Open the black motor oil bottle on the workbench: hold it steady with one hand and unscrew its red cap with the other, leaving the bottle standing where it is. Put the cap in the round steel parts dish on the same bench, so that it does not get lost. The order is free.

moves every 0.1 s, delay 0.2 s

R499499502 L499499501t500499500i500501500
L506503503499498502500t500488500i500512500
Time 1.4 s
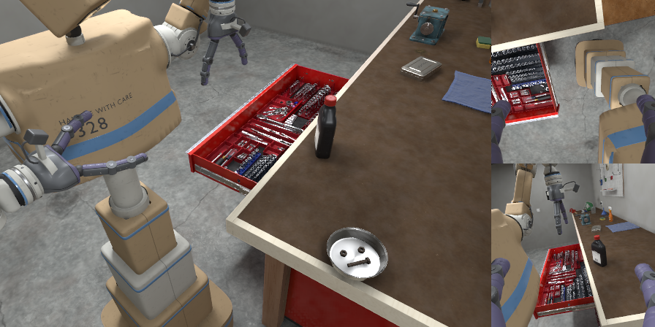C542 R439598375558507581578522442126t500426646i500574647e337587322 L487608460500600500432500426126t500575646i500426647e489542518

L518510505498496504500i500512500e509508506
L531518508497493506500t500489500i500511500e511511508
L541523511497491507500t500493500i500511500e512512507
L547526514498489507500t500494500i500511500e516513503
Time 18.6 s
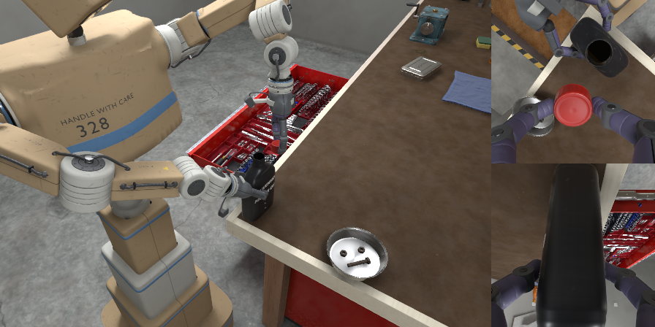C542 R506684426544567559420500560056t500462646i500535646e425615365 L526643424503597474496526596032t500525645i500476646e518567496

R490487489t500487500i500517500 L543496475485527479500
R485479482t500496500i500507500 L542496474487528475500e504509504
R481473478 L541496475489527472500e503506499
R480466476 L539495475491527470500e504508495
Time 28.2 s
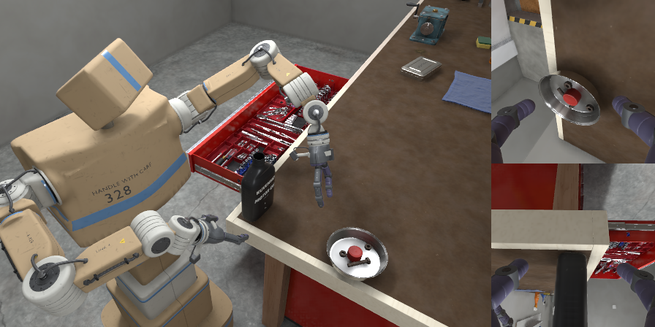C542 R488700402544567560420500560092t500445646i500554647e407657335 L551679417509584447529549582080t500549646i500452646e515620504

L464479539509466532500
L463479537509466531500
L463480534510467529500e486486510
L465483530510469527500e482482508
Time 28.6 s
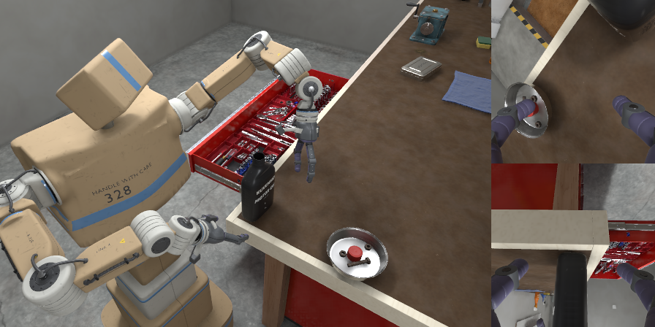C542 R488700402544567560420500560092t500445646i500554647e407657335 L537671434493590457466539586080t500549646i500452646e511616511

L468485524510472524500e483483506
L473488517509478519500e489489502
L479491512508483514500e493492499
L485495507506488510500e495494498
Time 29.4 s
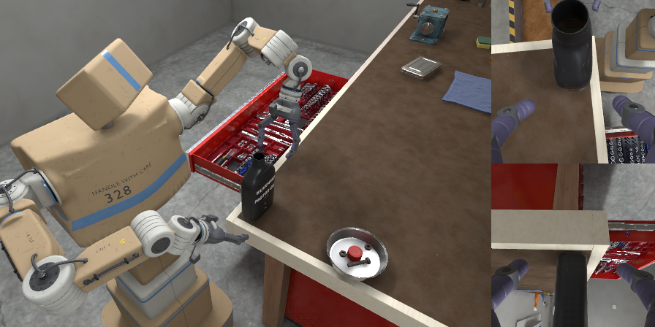C542 R488700402544567560420500560092t500445646i500554647e407657336 L521664446475590466420500559080t500549646i500452646e503609516

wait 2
L498499500
hold
L498499499
hold
L498499500
L497500499t500498500i500501500
L491504491t500494500i500507500
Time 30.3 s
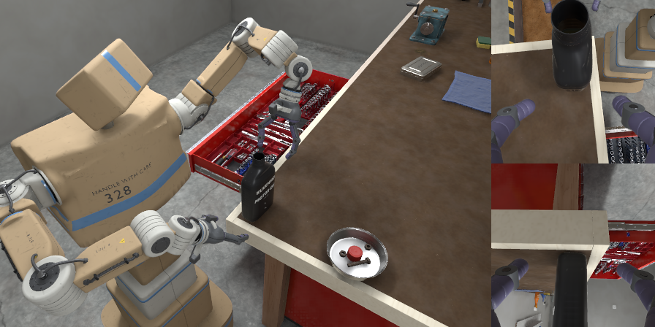C542 R488700402544567560420500560092t500445646i500554647e407657335 L521664446475590466420500560080t500549646i500452646e503609516

L484509481501500500500t500499500i500501500
L480513475t500495500i500507500
L479516474500501500500t500500501i500499500
L482516478
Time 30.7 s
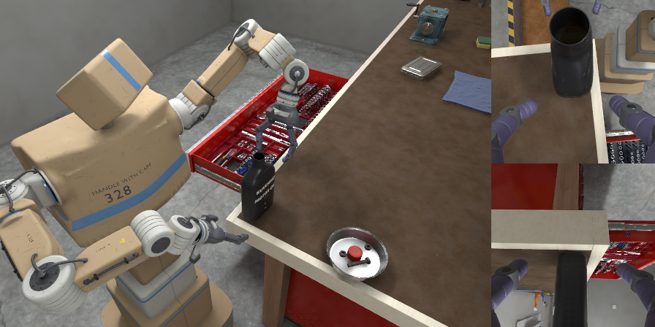C542 R488700402544567560420500560092t500445646i500554647e407657335 L517667441475591467420500560074t500546646i500456646e506611514

L485516483t500501500
L489514487
L491511490
L494505495
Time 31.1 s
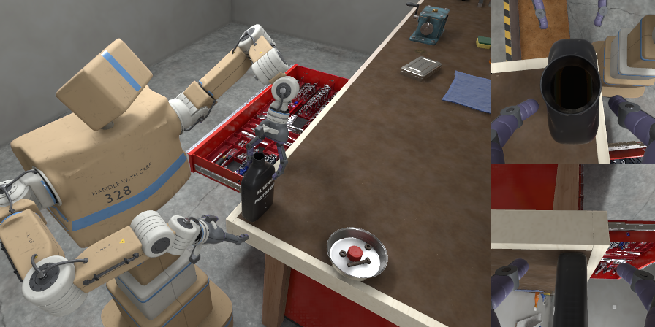C542 R488700402544567560420500560092t500445646i500554647e407657336 L511675433475591467420500560073t500545646i500455646e509614511

hold
hold
hold
Lt500488500i500512500
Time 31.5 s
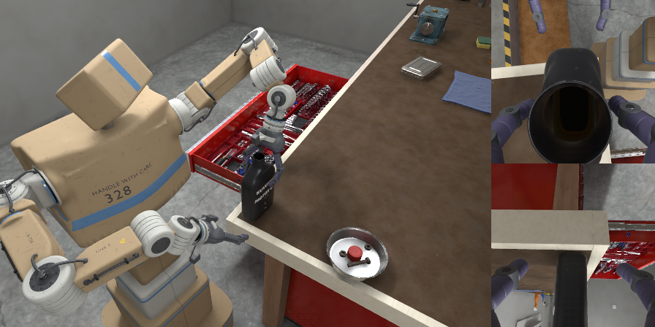C542 R488700402544567560420500560092t500445646i500554647e407657336 L509677431474591467420500560074t500545646i500455646e510615510

hold
Lt500488500i500512500
Lt500492500i500512500
Lt500495499i500507499
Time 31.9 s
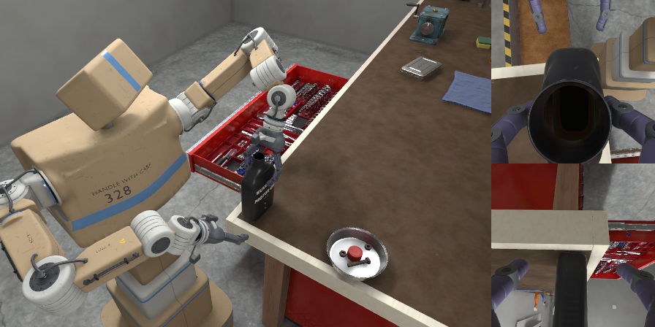C542 R488700402544567560420500560092t500445646i500554647e407657336 L509677431474591466420500560055t500536646i500464647e510615510

Lt500486497i500521495
Lt500477493i500533489
Lt500475492i500535487
Lt500473492i500537487
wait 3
L499491500
L500485502
L503483506500499500500
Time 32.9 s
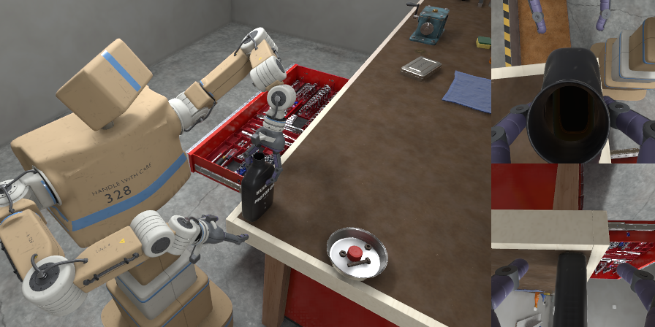C542 R488700402544567560420500560092t500445646i500554647e407657336 L509677431474591467420500560050t500533646i500466646e510614510

L507484512500498500500
L512489518500497499500
L516494522500496499500
L521497528500495500500
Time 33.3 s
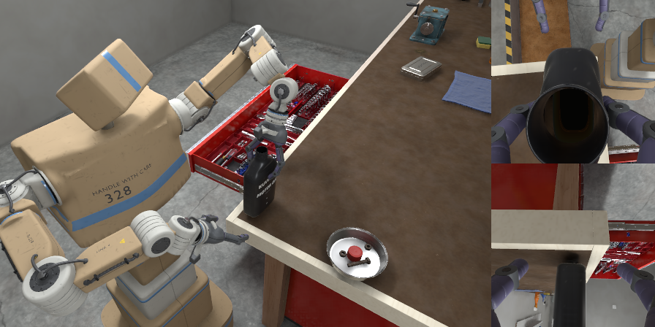C542 R488700402544567560420500560092t500445646i500554647e407657335 L512672434475591466419500559050t500533646i500466646e507613513

L525497533501493500500
L529497537501492499500
L531497540501491499500e492498513
L532497542500491500500e489493509
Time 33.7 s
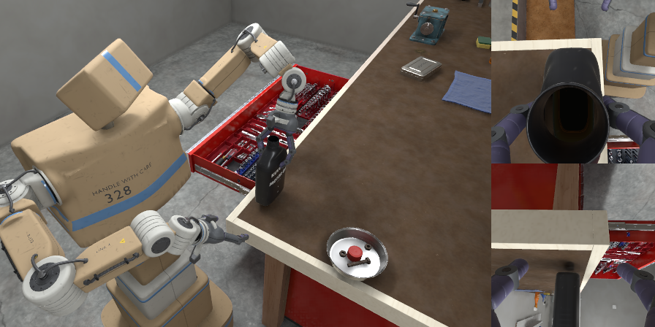C542 R488700402544567560420500560092t500445646i500554647e407657335 L523671446478591464414500552050t500533646i500466646e506615520

L533497543501490500500e487489504
L533497543501490499500e490489499
L534496543501490499500e495491494
L533496543501490499500e500493489
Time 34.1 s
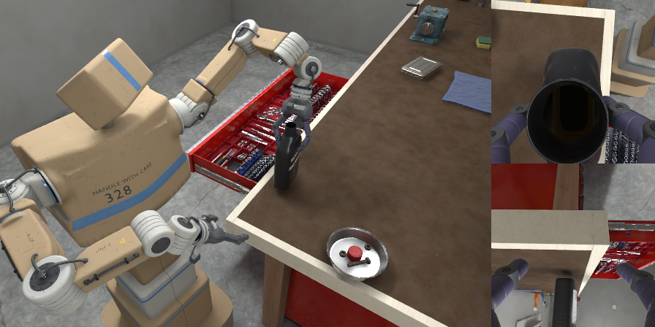C542 R488700402544567560420500560092t500445646i500554647e407657335 L537672464482590461408499540050t500533646i500466646e501612524

L533497543501490499500e504495484
L532497541501491499500
L530497539501491499500
L528497536501492499500
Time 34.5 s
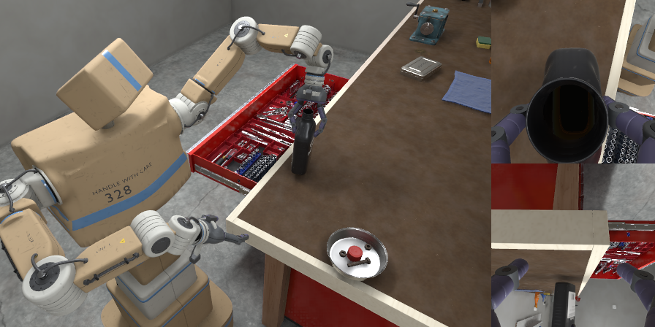C542 R488700402544567560420500560092t500445646i500554647e407657335 L552671481488590459404499527050t500533646i500466646e502610520

L526497533501493499500
L522496530501494499500
L518496525501495499500
L513497519501496499500
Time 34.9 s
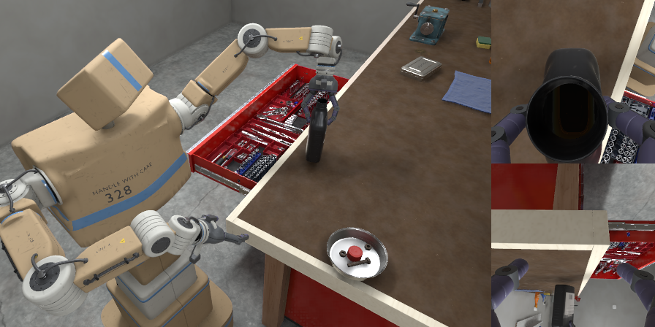C542 R488700402544567560420500560092t500445646i500554647e407657335 L565671496493590458401500516050t500533646i500466646e508613512

L509500514501497500500
L505504510
L503508507
L500509503
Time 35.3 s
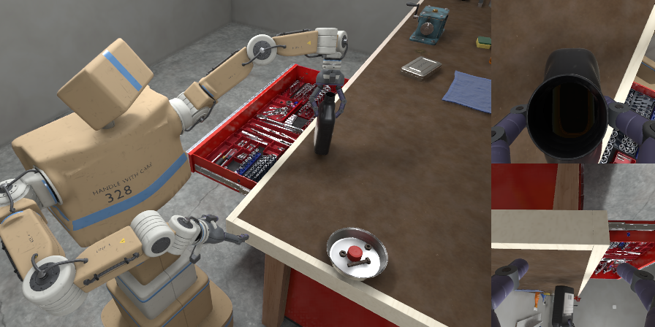C542 R488700402544567559420500560092t500445646i500554647e407657335 L571672503495591458401499511050t500533646i500466646e513619511

L498508501
L497503499
L497499499
hold
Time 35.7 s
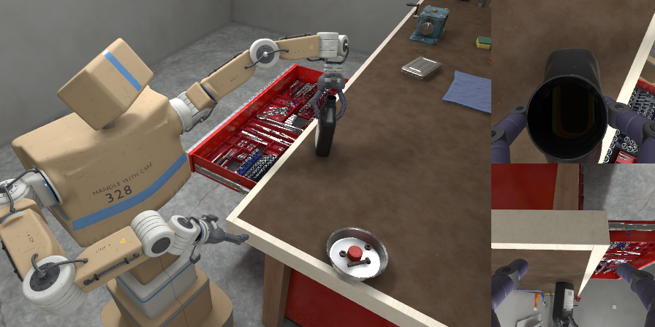C542 R488700402544567560420500560092t500445646i500554647e407657335 L572677505495591459401499511050t500533646i500466646e513620512

hold
L497498500t500487497i500520495
Lt500501500i500501500
L497498500t500502500i500498500
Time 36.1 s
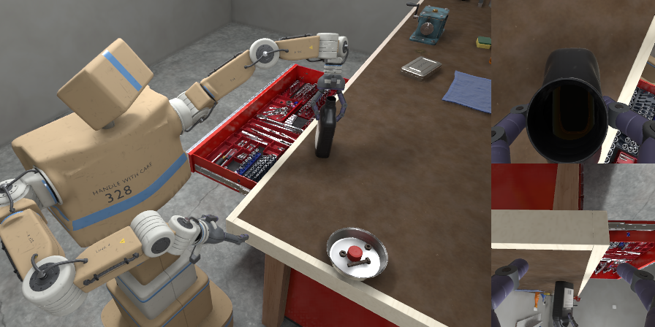C542 R488700402544567560420500560092t500445646i500554647e407657335 L572677504495591459401500511050t500533646i500466646e513620512

Lt500503500i500496500
Lt500509500i500490500
Lt500520499i500481499
Li500485500
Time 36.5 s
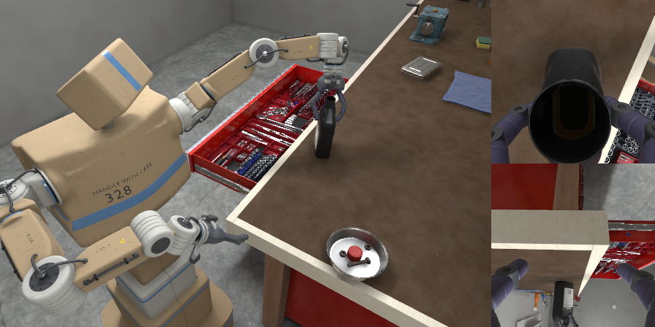C542 R488700402544567560420500560092t500445646i500554647e407657335 L572677504495591458401500511058t500537646i500463647e513620512

Lt500510500
Lt500501500
hold
hold
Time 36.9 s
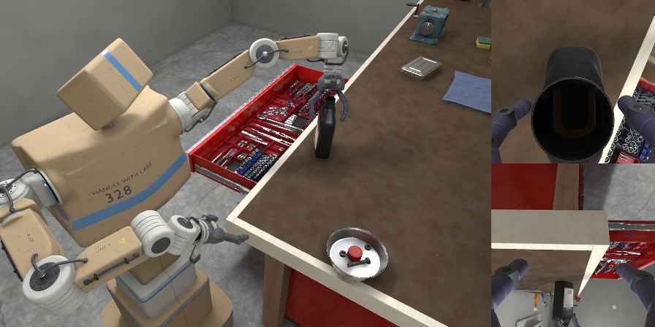C542 R488700402544567560420500560092t500445646i500554647e407657335 L572677504495591459401500511092t500555646i500447647e513621512

hold
hold
hold
hold
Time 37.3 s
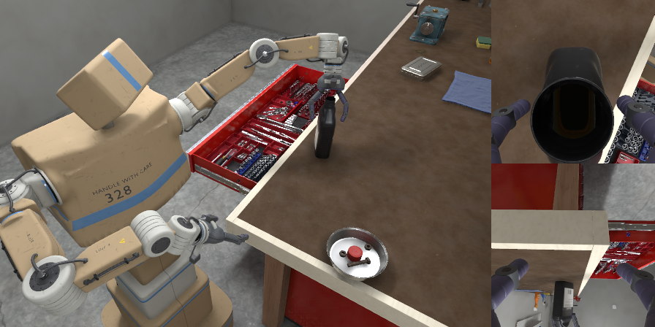C542 R488700402544567560420500560092t500445646i500554647e407657335 L572677504495591459401500511090t500554646i500447647e513621512

hold
L497495496
L497488490
L496481482
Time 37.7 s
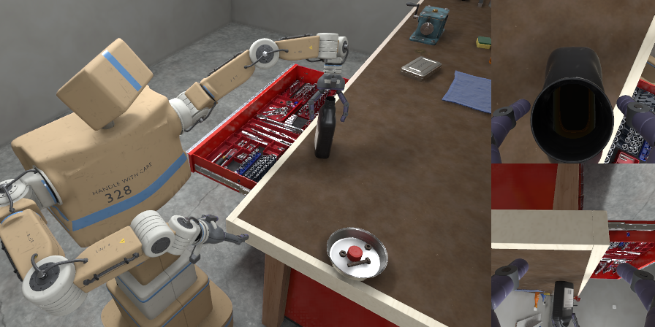C542 R488700402544567560420500560092t500445646i500554647e407657335 L572677504495591459401500511090t500554646i500447647e513620512

L494477473
L494477467
L494480463
L494484464
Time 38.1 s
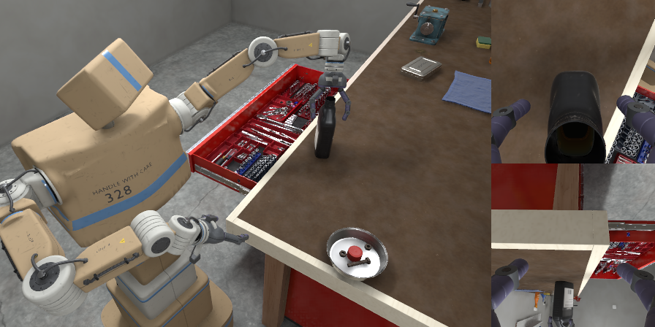C542 R488700402544567560420500560092t500445646i500554647e407657335 L571669496495591459401500511090t500554646i500447647e512616507

L494486467
L495488472
L495490477
L496493485
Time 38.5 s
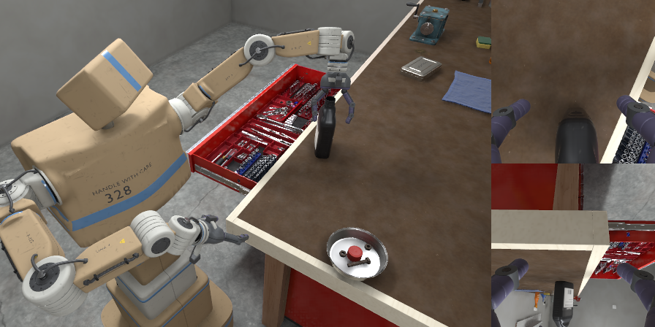C542 R488700402544567560420500560092t500445646i500554647e407657335 L570663481495591459401500511090t500554646i500447647e510612500

L497496493
hold
hold
hold
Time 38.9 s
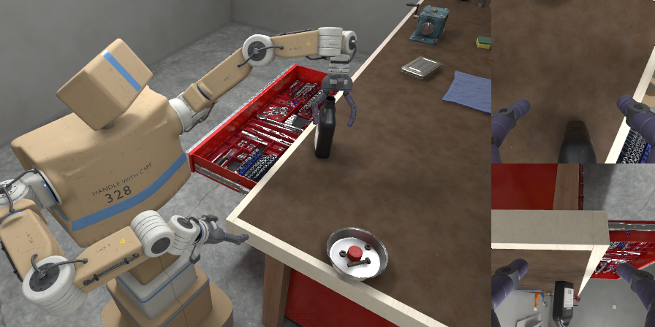C542 R488700402544567560420500560092t500445646i500554647e407657335 L569661476495591459401500511090t500554646i500447647e510612498

hold
hold
hold
hold
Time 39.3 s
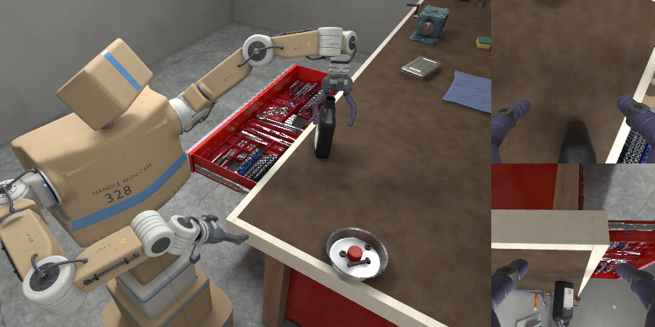C542 R488700402544567560420500560092t500445646i500554647e407657335 L569661476495591459401500511090t500554646i500447647e510612498

hold
hold
hold
hold
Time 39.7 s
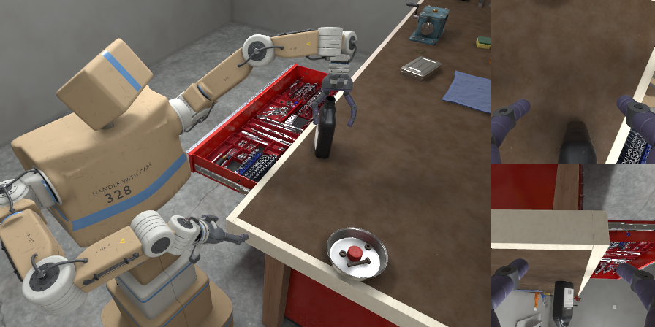C542 R488700402544567560420500560092t500445646i500554647e407657335 L569661476495591459401500511090t500554646i500447647e510612498

done
